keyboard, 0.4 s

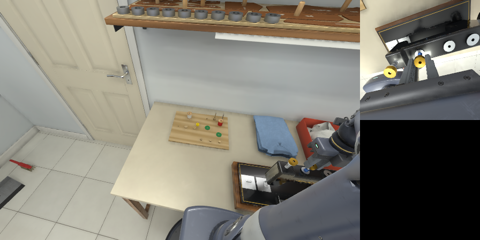R 452 479 225, 0 100 -1, 99 0 -16, 24. Base. Camera 766, 0 74 67, 100 0 0

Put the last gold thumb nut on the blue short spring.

> f8 x5
